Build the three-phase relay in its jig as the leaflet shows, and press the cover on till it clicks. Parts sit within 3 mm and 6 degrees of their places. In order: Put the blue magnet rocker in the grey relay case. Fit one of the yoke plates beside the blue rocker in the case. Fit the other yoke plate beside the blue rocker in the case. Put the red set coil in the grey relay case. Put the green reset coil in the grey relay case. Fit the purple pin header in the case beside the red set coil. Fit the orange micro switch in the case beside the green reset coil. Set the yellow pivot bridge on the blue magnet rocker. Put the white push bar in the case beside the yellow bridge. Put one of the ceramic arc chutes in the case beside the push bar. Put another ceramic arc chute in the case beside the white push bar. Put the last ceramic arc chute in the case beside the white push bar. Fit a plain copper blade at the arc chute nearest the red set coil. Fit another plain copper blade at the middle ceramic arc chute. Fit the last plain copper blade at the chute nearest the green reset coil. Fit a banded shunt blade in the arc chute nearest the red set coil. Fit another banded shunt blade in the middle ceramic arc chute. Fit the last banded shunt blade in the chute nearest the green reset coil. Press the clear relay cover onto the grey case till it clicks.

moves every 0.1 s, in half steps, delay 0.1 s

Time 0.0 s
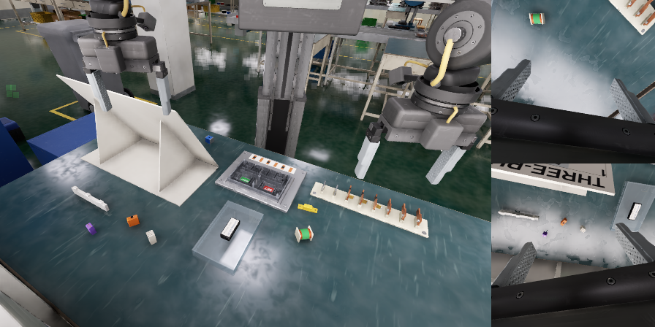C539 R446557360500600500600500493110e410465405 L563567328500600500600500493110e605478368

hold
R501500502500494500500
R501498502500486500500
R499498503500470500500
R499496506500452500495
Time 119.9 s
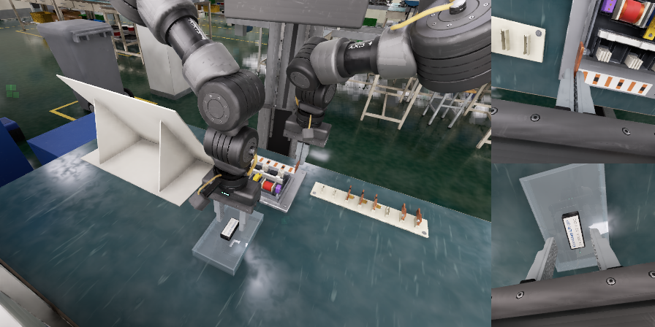C539 R493614337500600500409500542046e458505370 L538609390500600500411500546002e569517340

L475524512
L493516504
hold
hold
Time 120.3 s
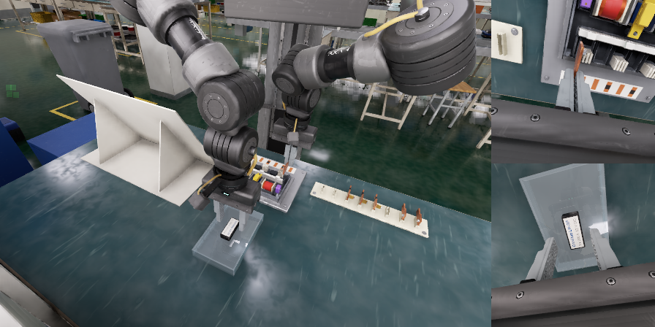C539 R493614337499600500409500542046e458505370 L533613392500600500411500546002e563520344

hold
hold
hold
L501508499
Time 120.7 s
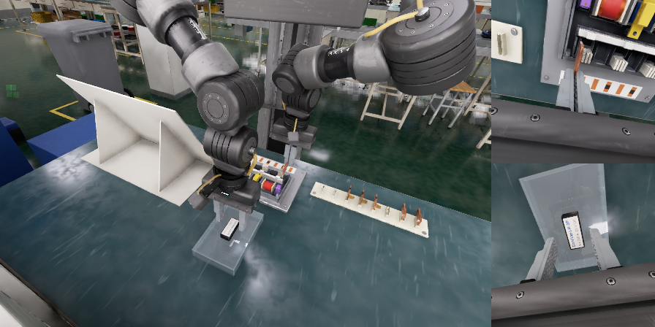C539 R493614338500600500409500542046e458505370 L533613392500600500411500546002e563520344

L503518497
L501526499
L500526500
L500522500
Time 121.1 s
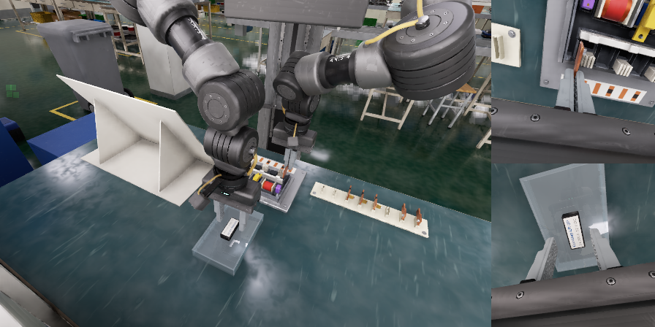C539 R493614337500600500409500542046e458505370 L533616392500600500411500546002e564522344

L500516500
L501510501
hold
L500500500
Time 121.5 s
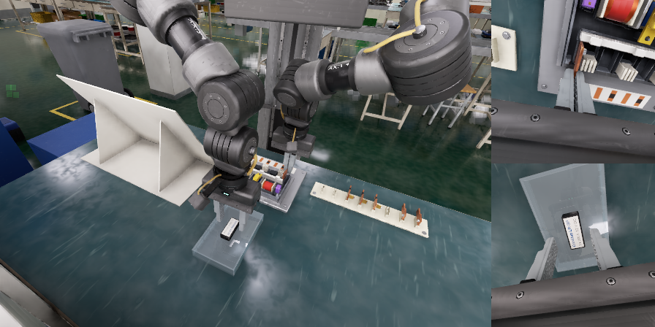C539 R493614337500600500409500542046e458505370 L533619392500600500411500546002e565525345

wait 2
L499500499
L499504499
L499510499
L499514499500500500511
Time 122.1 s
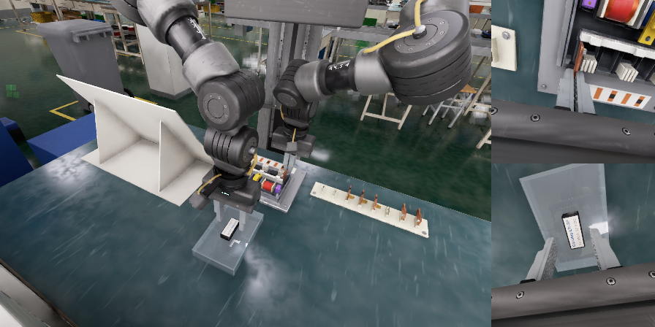C539 R493613338500600500409500542046e458505370 L533620392500600500411500546002e565525345

L500510500
hold
hold
L500498500
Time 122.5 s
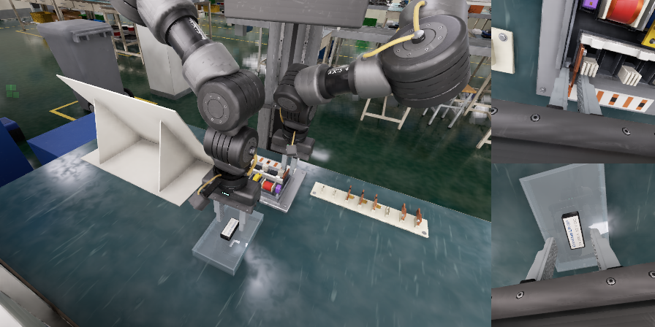C539 R493614337500600500409500542046e458505370 L533621392500600500411500546013e566526346

L500488500
L500476500
L503456500
L513444495
